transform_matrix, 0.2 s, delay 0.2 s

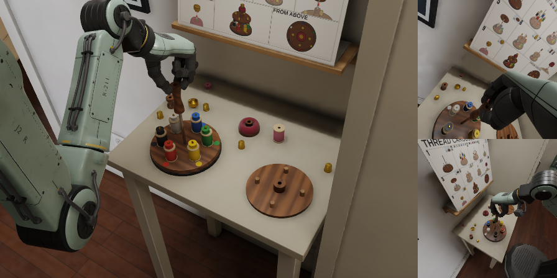R 475 204 215, 3 0 -100, 100 0 3, 15, tips 19 38 148, 31 73 150, 7 73 150, -14 51 68. Camera 41 -454 800, 44 56 -70, 73 -67 -8
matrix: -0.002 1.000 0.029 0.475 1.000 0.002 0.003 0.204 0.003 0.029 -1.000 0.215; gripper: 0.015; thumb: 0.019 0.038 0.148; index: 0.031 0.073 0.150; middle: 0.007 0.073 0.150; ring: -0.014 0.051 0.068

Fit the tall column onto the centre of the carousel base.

matrix: -0.003 1.000 0.031 0.475 0.990 -0.002 0.143 0.203 0.143 0.031 -0.989 0.178; gripper: 0.000; thumb: 0.018 0.055 0.143; index: 0.029 0.064 0.147; middle: 0.007 0.064 0.146; ring: -0.014 0.052 0.068
